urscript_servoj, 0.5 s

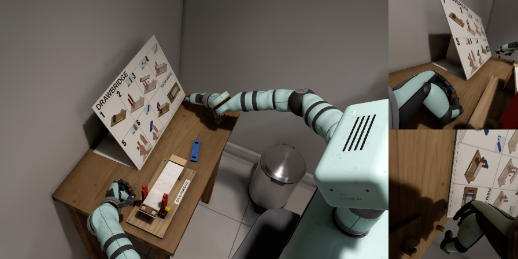R joints 49 54 -64 64 14 -36 37, 640 -447 836, 36 -66 -66, 88 47 2, 17, tips 14 18 90, 14 60 92, 5 36 62. L joints 43 14 -24 49 97 -53 5, 575 26 814, -23 -72 -66, -95 30 0, 3, tips 15 -27 90, 16 -48 91, 5 -37 60. Torso joints 290. Base. Camera 145 404 1842, 31 -55 -78, -81 -58 8
servoj([0.8494, 0.9425, -1.1232, 1.1135, 0.2465, -0.6368, 0.6528]) # right
rq_move(201) # right
set_thumb([0.014, 0.018, 0.090]) # right
set_index([0.014, 0.060, 0.092]) # right
set_middle([0.005, 0.036, 0.062]) # right
servoj([0.7546, 0.2406, -0.4140, 0.8515, 1.6992, -0.9247, 0.0875]) # left
rq_move(247) # left
set_thumb([0.015, -0.027, 0.090]) # left
set_index([0.016, -0.048, 0.091]) # left
set_middle([0.005, -0.037, 0.060]) # left
set_torso([0.290])
set_base([0.000, 0.000, 0.0000])

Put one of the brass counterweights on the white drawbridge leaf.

servoj([0.7449, 0.2842, -0.4402, 0.9690, 1.6616, -0.9415, 0.2178]) # left
rq_move(255) # left
set_thumb([0.015, -0.031, 0.089]) # left
set_index([0.016, -0.044, 0.090]) # left
set_middle([0.005, -0.037, 0.055]) # left
set_base([0.000, 0.000, -0.0001])
